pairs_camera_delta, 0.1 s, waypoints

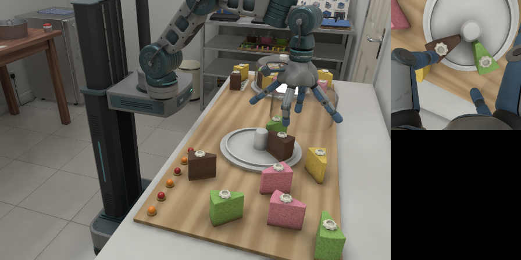R 280 -46 961, 0 90 44, 54 -37 76, 88, tips 0 -53 157, 124 0 138, 0 54 157, -124 0 139. Base. Camera 574, 0 -87 -49

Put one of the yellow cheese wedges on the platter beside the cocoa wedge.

position x=+28 y=+39 z=-66 rotation rx=+0.0 ry=-14.9 rz=-17.0 grip=+1 thumb thumb_x=+0 thumb_y=+0 thumb_z=+0 index index_x=+0 index_y=+0 index_z=+0 middle middle_x=+0 middle_y=+0 middle_z=+0 ring ring_x=+0 ring_y=+0 ring_z=+0 | base forward=+1 left=+0 turn_left=+0.0
